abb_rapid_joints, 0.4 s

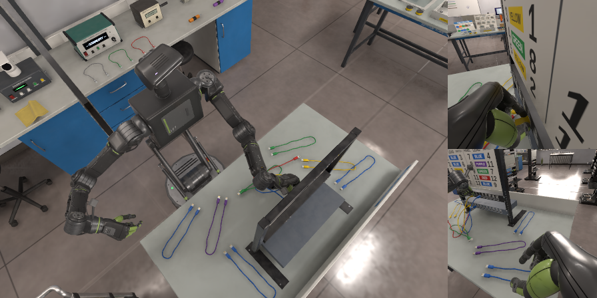R joints -20 63 51 102 112 -90 6, 328 -425 288, -12 63 -77, 98 18 -1, 14, tips 15 26 124, 15 68 125, 7 43 74, -10 41 66, -22 39 59. L joints 65 -1 -41 50 -16 -98 121, 699 181 203, 55 8 -83, 1 -100 -9, 0, tips 13 -38 123, 15 -60 126, 7 -45 63, -10 -43 56, -21 -42 51. Torso joints 451. Base. Camera 809 -284 1322, -40 30 -87, 67 74 -6
T_ROB_R: MoveAbsJ [-20.3,63.4,51.4,101.6,111.7,-90.0,5.6], vmax, fine, tool0;
T_ROB_R: g_MoveTo 14.0;
T_ROB_R: Set_thumb [15.0,26.4,124.4];
T_ROB_R: Set_index [15.0,67.6,125.1];
T_ROB_R: Set_middle [6.5,43.2,74.4];
T_ROB_R: Set_ring [-9.7,40.5,65.8];
T_ROB_R: Set_little [-21.5,39.0,59.5];
T_ROB_L: MoveAbsJ [64.8,-0.8,-40.6,49.8,-15.9,-98.0,121.2], vmax, fine, tool0;
T_ROB_L: g_MoveTo 0.0;
T_ROB_L: Set_thumb [13.2,-38.1,122.6];
T_ROB_L: Set_index [15.3,-60.2,126.4];
T_ROB_L: Set_middle [6.6,-44.9,62.5];
T_ROB_L: Set_ring [-9.8,-43.0,55.9];
T_ROB_L: Set_little [-21.5,-41.6,50.7];
Set_torso [450.7];
Set_base [0.0,0.0,0.0];

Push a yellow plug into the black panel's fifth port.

T_ROB_R: MoveAbsJ [-20.3,63.2,51.6,101.8,111.6,-90.1,5.7], vmax, fine, tool0;
T_ROB_R: g_MoveTo 13.5;
T_ROB_R: Set_thumb [14.6,26.4,124.2];
T_ROB_R: Set_index [14.7,67.8,125.1];
T_ROB_R: Set_middle [6.5,43.2,74.5];
T_ROB_R: Set_ring [-9.7,40.6,65.9];
T_ROB_R: Set_little [-21.4,39.1,59.5];
T_ROB_L: MoveAbsJ [62.4,1.6,-40.3,56.6,-15.9,-99.5,119.9], vmax, fine, tool0;
T_ROB_L: Set_thumb [18.9,-66.2,108.9];
T_ROB_L: Set_index [22.6,-24.1,107.9];
T_ROB_L: Set_middle [6.5,-44.9,62.4];
T_ROB_L: Set_ring [-9.9,-43.1,55.7];
T_ROB_L: Set_little [-21.1,-40.8,51.4];
Set_base [0.6,-0.2,-0.1];
